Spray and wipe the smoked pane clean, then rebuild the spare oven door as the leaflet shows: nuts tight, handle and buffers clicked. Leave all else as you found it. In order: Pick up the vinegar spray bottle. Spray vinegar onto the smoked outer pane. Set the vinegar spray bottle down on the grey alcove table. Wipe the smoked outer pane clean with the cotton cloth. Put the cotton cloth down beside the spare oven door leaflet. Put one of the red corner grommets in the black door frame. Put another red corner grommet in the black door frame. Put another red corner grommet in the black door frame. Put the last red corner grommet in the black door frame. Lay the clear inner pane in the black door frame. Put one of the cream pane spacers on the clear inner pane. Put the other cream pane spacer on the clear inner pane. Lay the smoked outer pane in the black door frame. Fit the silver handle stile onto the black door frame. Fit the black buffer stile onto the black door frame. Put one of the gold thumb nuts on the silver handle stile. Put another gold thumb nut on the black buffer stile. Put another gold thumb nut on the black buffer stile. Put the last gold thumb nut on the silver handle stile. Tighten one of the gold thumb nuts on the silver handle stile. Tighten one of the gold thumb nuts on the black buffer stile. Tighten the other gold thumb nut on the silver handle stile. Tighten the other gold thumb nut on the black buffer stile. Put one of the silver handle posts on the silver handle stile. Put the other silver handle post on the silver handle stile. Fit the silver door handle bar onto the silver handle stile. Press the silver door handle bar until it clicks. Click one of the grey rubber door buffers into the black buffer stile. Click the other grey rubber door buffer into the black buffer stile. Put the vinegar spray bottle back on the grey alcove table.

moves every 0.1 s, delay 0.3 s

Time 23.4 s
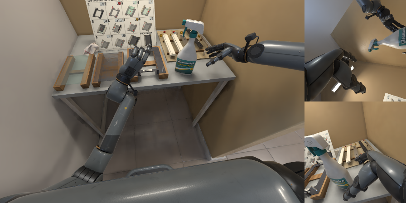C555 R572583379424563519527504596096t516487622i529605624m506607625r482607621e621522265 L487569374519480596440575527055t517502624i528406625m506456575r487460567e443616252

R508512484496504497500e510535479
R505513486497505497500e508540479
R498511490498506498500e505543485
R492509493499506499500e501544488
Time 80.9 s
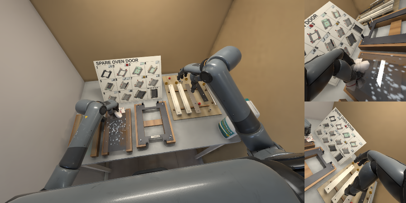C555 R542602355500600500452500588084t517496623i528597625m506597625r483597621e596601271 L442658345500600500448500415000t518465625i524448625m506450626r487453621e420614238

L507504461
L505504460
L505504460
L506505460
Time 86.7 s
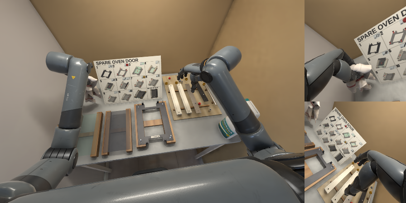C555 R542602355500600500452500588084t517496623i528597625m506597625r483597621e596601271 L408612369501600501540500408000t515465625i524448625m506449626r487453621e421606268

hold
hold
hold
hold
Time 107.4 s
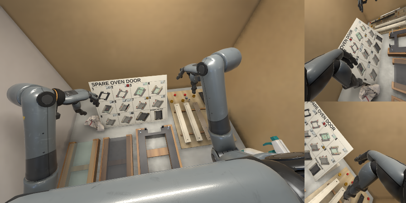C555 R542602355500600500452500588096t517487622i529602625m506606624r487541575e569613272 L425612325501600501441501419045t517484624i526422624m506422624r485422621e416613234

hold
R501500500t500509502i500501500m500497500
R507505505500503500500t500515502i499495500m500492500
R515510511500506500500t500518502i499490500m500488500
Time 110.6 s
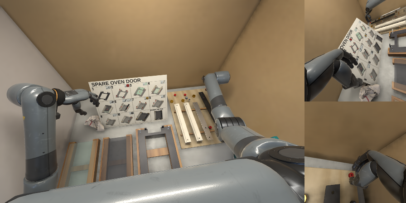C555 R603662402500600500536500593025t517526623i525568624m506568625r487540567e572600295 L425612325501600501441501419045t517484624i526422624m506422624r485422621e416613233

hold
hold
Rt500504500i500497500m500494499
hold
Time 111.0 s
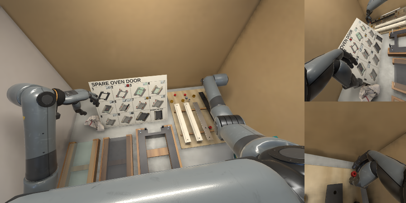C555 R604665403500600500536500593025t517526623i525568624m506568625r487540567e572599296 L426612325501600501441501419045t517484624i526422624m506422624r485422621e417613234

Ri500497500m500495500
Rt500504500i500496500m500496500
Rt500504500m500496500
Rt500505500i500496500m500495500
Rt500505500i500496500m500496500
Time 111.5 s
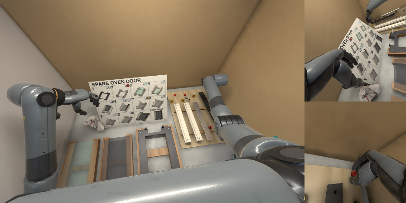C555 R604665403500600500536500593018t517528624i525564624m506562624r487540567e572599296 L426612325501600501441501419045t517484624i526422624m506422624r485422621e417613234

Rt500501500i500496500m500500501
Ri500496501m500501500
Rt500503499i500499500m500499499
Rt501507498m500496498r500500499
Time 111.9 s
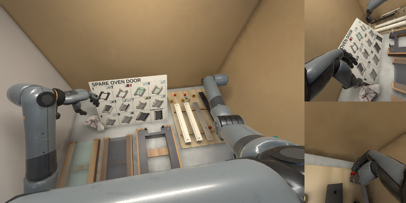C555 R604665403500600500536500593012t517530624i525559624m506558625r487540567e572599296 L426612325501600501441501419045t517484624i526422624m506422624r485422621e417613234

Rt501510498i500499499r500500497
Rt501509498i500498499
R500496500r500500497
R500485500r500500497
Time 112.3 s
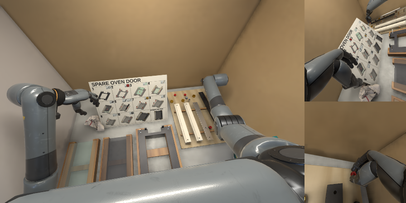C555 R604665403500600500536500593011t517531624i525559625m506558624r487540565e572599296 L426612325501600501441501419045t517484624i526422624m506422624r485422621e417613234

R500469501t500507499i500497499r500500497
R500453500
R499448500m500496499r500501498
R499458499
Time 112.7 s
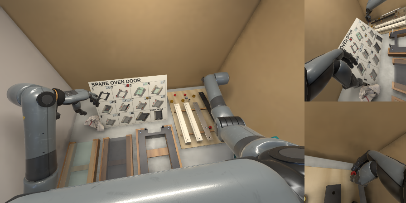C555 R603658402500600500536500593010t517532624i525559625m506558625r487540562e573600294 L425612325501600501441501419045t517484624i526422624m506422624r485422621e416613233

R500474500500500500500
R501489501
hold
R500500500
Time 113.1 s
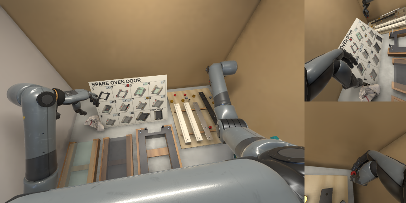C555 R603641403500600501536499593010t516532624i525559625m506558625r487541560e575601293 L426612325501600501441501419045t517484624i526422624m506422624r485422621e417613234

hold
B497500500
B485500500
B469500500
B458500500
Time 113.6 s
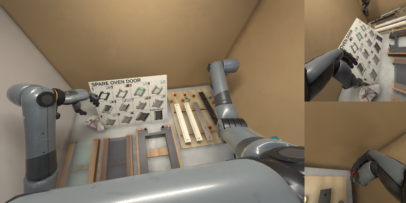C555 R604640403500600501536499593010t516532624i525559625m506558625r487541560e575600293 L425612325501600501441501419045t517484624i526422624m506422624r485422621e417613233

B456500500
B462500500
B476500500
hold
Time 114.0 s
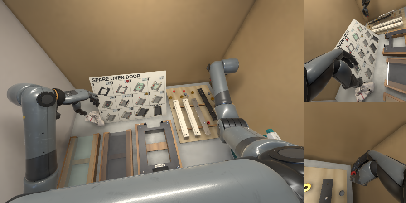C555 R603640402500600500536500593010t516532624i525559625m506558625r487541560e575600290 L426612325501600500441501419045t517484624i526422624m506422624r485422621e417613231

hold
hold
hold
hold
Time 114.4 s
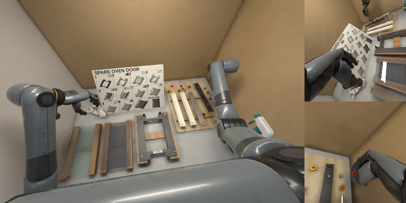C555 R603640403500600501536499593010t516532624i525559625m506558625r487541560e575600294 L425612325501600501441501419045t517484624i526422624m506422624r485422621e416613234

hold
hold
hold
hold
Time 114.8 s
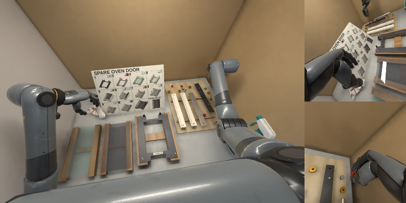C555 R603640403500600501536499593010t516532624i525559625m506558625r487541560e575600294 L425612325501600501441501419045t517484624i526422624m506422624r485422621e416613234

hold
R491498494500499500500
R480499489500498500500
R466501482500496500500
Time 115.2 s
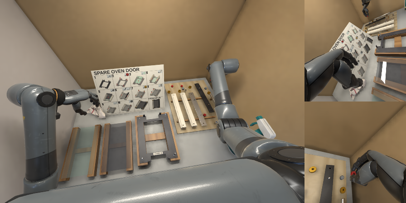C555 R603640402500600501536499593010t516532624i525559625m506558625r487541560e575600293 L426612325501600501441501419045t517484624i526422624m506422624r485422621e417613233

R455500476500494500500
R449500472500494500500
R446499471499494500500
R445499471499493500500e495513472
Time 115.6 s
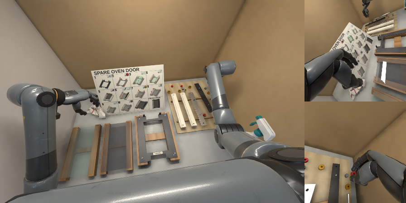C555 R592640396500600501532499595010t516532624i525559625m506558625r487541560e570608284 L425612325501600501441501419045t517484624i526422624m506422624r485422621e416613233

R445500471499493500500e501510472
R446501471499493501500e503507475
R445500471499493501500e501506478
R445500471499493501500e504504481
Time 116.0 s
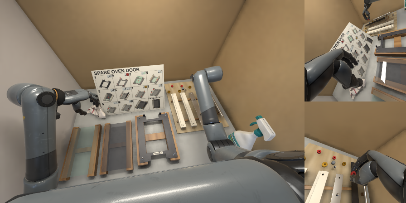C555 R569639384501600501523499597010t516532624i525559625m506558625r487541560e567614271 L426612325501600501441501419045t517484624i526422624m506422624r485422621e417613234

R444501471499494501500e500504483
R445501471499494500500e497503486
R445500471500493500500e500502491
R446500471500493500500e497502492
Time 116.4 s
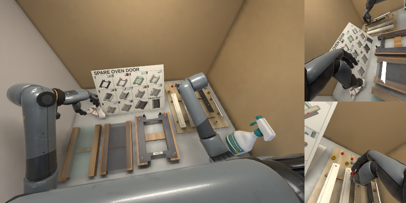C555 R545639371500600501513499599010t516532624i525559625m506558625r487541560e567616262 L426612325501600501441501419045t517484624i526422624m506422624r485422621e416613234

R446500471499493501500e497501497
R445500471499493501500e497500501
R446500471499493500500e493501503
R446500471499494500500e494500509
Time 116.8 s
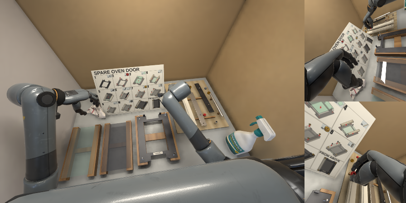C555 R521639358500600501503499600010t516532624i525559625m506558625r487541560e566617259 L425612325501600501441501419045t517484624i526422624m506422624r485422621e416613234

R448501472500494501500e493499511
R455505476500494501500e496498513
R462509480499494500500e495498511
R473512486499495500500e494499505
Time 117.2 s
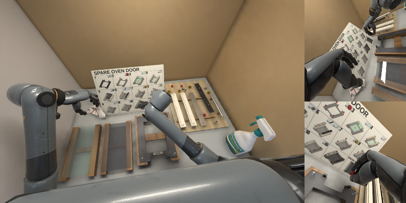C555 R497639345500600501494499600010t516532624i525559625m506558625r487541560e563617262 L426612325501600501441501419045t517484624i526422624m506422624r485422621e417613234

R482511491500497501500e498499505
R491506495e502499505
hold
hold
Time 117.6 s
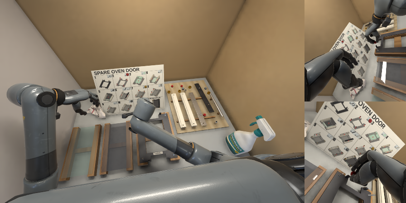C555 R483643336500600500486500599010t516532624i525559625m506558625r487541560e561616266 L426612325501600501441501419045t517484624i526422624m506422624r485422621e417613234

hold
hold
R499501500
R497502500
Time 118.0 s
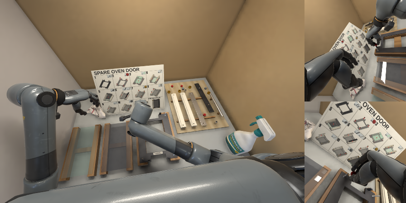C555 R481644336499600501486499599010t516532624i525559625m506558625r487541560e561616266 L425612325501600501441501419045t517484624i526422624m506422624r485422621e416613234

R496502500
R496502499
R496502499
R496502499e501498506
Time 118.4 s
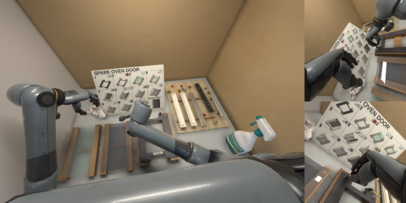C555 R480645336499600501485499599010t516532624i525559625m506558625r487541560e561616266 L426612325501600501441501419045t517484624i526422624m506422624r485422621e416613234

R497503500e502498508
R498504500
R499504500
R500503500
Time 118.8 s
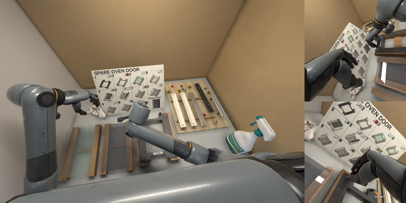C555 R478646335500600501486499599010t516532624i525559625m506558625r487541560e561616268 L426612325501600501441501419045t517484624i526422624m506422624r485422621e417613234

R500503499
R500504499
R500504500
R500503500
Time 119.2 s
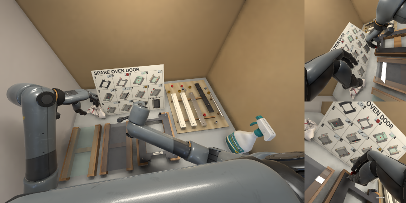C555 R478647335499600501485499599010t516532624i525559625m506558625r487541560e561616268 L426612325501600501441501419045t517484624i526422624m506422624r485422621e417613234

R500503500
hold
hold
hold
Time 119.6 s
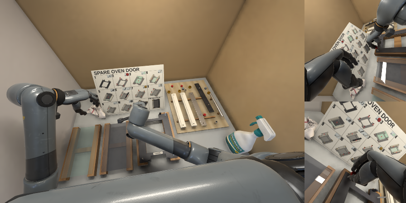C555 R478649335499600501485499599010t516532624i525559625m506558625r487541560e561616268 L425612325501600501441501419045t517484624i526422624m506422624r485422621e416613234

R500506500
R500512500
R500515500
R500515500
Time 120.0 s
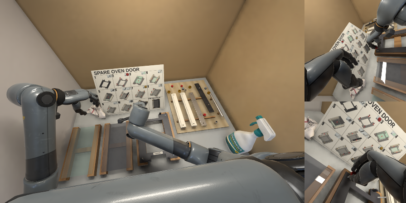C555 R478650335499600501485499599010t516532624i525559625m506558625r487541560e561616268 L425612325501600501441501419045t517484624i526422624m506422624r485422621e416613234

R500513499
R500509499
R500505500
R500502500
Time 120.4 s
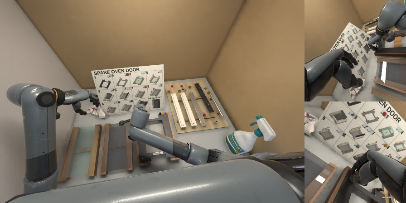C555 R478656335499600501485499599010t516532624i525559625m506558625r487541560e561616267 L426612325501600501441501419045t517484624i526422624m506422624r485422621e416613234

hold
hold
Rt501503499i500498499m500498499
Rt500501500i500499500m500499500
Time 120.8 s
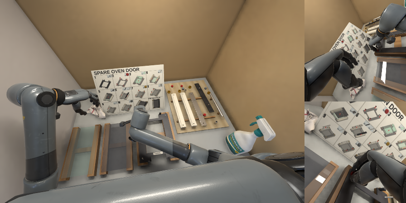C555 R478658335499600501486499599010t516532624i525559625m506558625r487541560e561616266 L426612325501600501441501419045t517484624i526422624m506422624r485422621e416613234

Rt500499500i500501500m500501500
Rt500498500i500502500m500502500
Rt500498500i500503500m500503500
Rt500497500i500503500m500503500
Rt500494499i501508500m500509499r500499503
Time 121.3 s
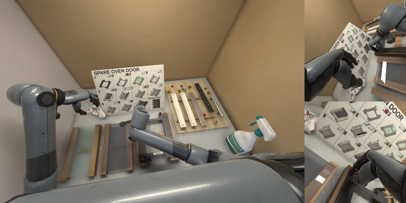C555 R478658335499600501486499599013t516530624i525561625m506560625r487541560e561616266 L426612325501600501441501419045t517484624i526422624m506422624r485422621e416613234

Rt500495499i501506500m500507499r500499505
Rt500497499r500499505
Ri500501500m500501500r500500504
Rt500501500
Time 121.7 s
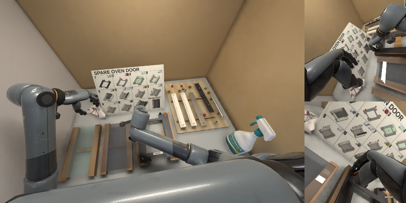C555 R478658335499600501485499599025t516526624i525567625m506567625r487540562e561616266 L426612325501600501441501419045t517484624i526422624m506422624r485422621e417613234

hold
R500494500r500500501
R500484500
R501470501
R503457502e498497509
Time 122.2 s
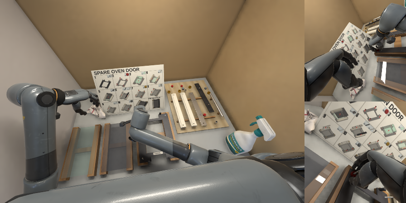C555 R478657335499600501485499599026t516525623i525568625m506568625r487540566e561616267 L426612325501600501441501419045t517484624i526422624m506422624r485422621e417613234

R514462511499505500500e500497510
R533482525499512500500e505498506
R546497536500517499500e509498504
R550502539500519499500e509497505
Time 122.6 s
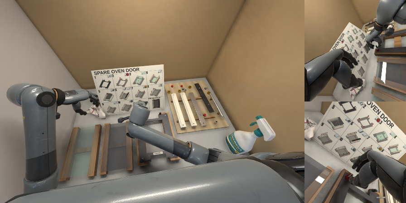C555 R479643336499600501486499599026t516526623i525568625m506568625r487540567e561615269 L426612325501600501441501419045t517484624i526422624m506422624r485422621e417613234

R550502539500519500500
R549502539500518500500
R549502539501518499500
R550502539501519499500
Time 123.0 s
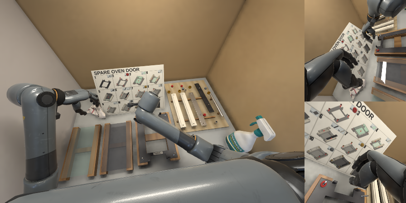C555 R499641352499600500512500599026t516526623i525568625m506568625r487540567e564614271 L425612325501600501441501419045t517484624i526422624m506422624r485422621e416613234

R550502538500519500500e504493517
R549502539500518500500e504491521
R549502539500518499500e502490522
R549502538501518499500e500488524
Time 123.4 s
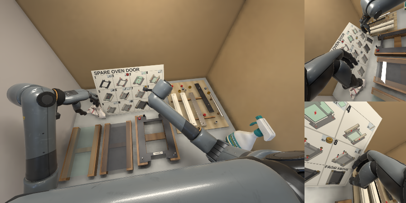C555 R520642369499600500539500592026t516526623i525568625m506568625r487540567e566612277 L426612325501600501441501419045t517484624i526422624m506422624r485422621e417613234

R548501537501518500500e499486525
R547501537501518500500e498483527
R540501532501515499500
R529501522500511499500
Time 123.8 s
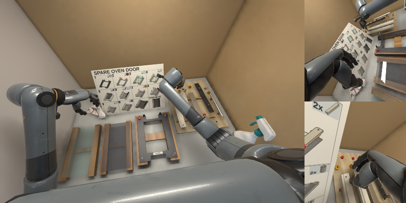C555 R542643386499600499563501578026t516526623i525568625m506568625r487540567e566606288 L426612325501600501441501419045t517484624i526422624m506422624r485422621e416613234

R517500513500506500500
R506500505501502500500
hold
hold
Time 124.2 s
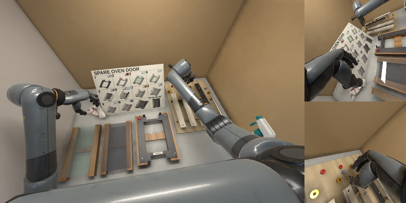C555 R557644398499600499578501563026t516526623i525568625m506568625r487540567e565600296 L425612325501600501441501419045t517484624i526422624m506422624r485422621e416613233

hold
R500500500 B504500500
B515500500
B526500500
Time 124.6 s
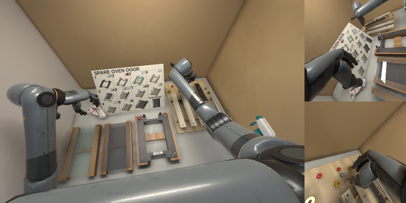C555 R558644399499600500578501563026t516526623i525568625m506568625r487540567e565601297 L425612325501600501441501419045t517484624i526422624m506422624r485422621e417613234

B529500500
B520500500
hold
hold
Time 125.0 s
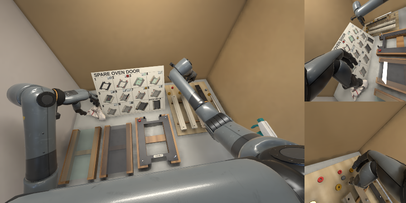C555 R558644400499600500578500563026t516526623i525568625m506568625r487540567e565601299 L425612325501600501441501419045t517484624i526422624m506422624r485422621e416613236

hold
hold
hold
hold
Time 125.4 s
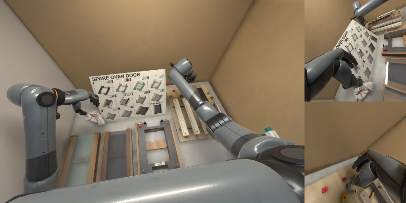C555 R558644399499600500578501563026t516526623i525568625m506568625r487540567e565601296 L426612325501600501441501419045t517484624i526422624m506422624r485422621e417613233

hold
hold
hold
hold
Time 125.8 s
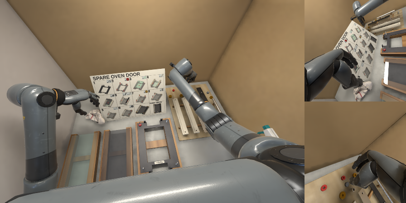C555 R558645399499600499578501563026t516526623i525568625m506568625r487540567e565600295 L426613325501600500441501419045t517484624i526422624m506422624r485422621e417613232

R500507501500493500500
R500513502500486500500
R501515500500483500500
R501512499501484500500
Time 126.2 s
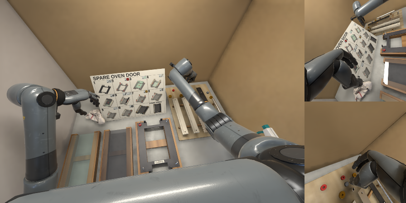C555 R558644399499600500577501564026t516526623i525568625m506568625r487540567e566601296 L425612325501600501441501419045t517484624i526422624m506422624r485422621e417613234

R500508499500490500500
R499502500500497500500
hold
hold
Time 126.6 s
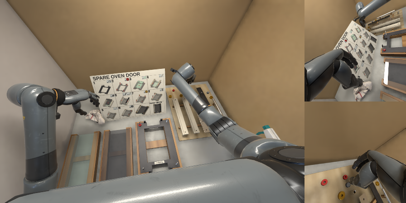C555 R558650399500600500560500580026t516526623i525568625m506568625r487540567e569603293 L425612325501600501441501419045t517484624i526422624m506422624r485422621e416613234

R501512501
R501524502
R500528502
R499526502
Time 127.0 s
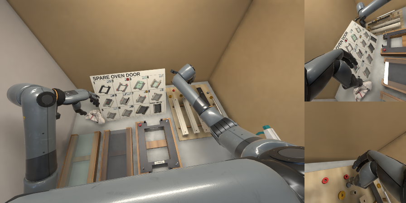C555 R558651399500600500559500580026t516526623i525568625m506568625r487540567e569603292 L426612325501600501441501419045t517484624i526422624m506422624r485422621e417613234

R499520501
R500513500
R500506499
R500502499
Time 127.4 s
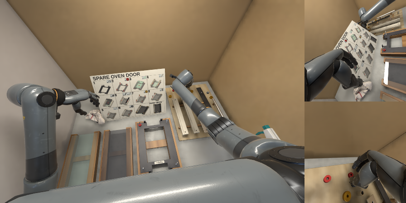C555 R558663400500600499560501580026t516526623i525568625m506568625r487540567e566603293 L426612325501600501441501419045t517484624i526422624m506422624r485422621e417613233

hold
hold
Rt500505500i500495500m500495500
hold
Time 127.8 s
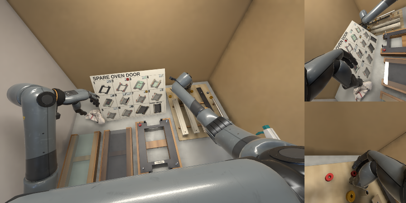C555 R558665400500600500560500580026t516526623i525568625m506568625r487540567e566603293 L426612325501600501441501419045t517484624i526422624m506422624r485422621e417613234

Ri500495500m500495500
Rt500504500i500495500m500495500
Rt500504500i500495500m500495500
Rt500504500i500495500m500495500
Rt501500500i499495500m500495500
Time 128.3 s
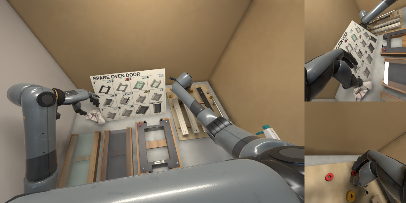C555 R558665400500600500560500580016t516530624i525562625m506562625r487540567e566603293 L426612325501600501441501419045t517484624i526422624m506422624r485422621e417613234

Rt501504499i500499499m500499499
Rt501507498i500498499m500498498r500500497
Rt501508498
Rt500508498i500497499m500497499r500500497
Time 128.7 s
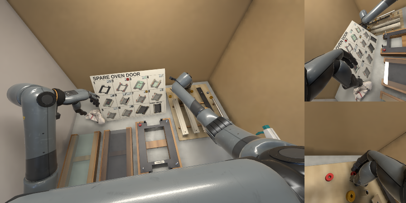C555 R558665400500600500560500580012t517530624i525559625m506558625r487540567e566603293 L426612325501600501441501419045t517484624i526422624m506422624r485422621e417613234

Ri500496499r500500497
hold
Rr500500497
hold
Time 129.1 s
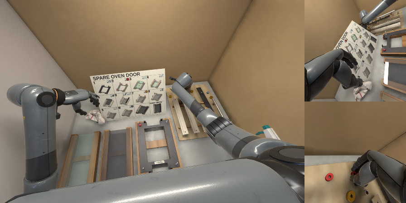C555 R558665400500600500560500580010t516532623i525559625m506559625r487540563e566603293 L426612325501600501441501419045t517484624i526422624m506422624r485422621e417613234

hold
Rr500501499
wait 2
R500489500
R500476500
R501459500t501506499i500497499r500501499
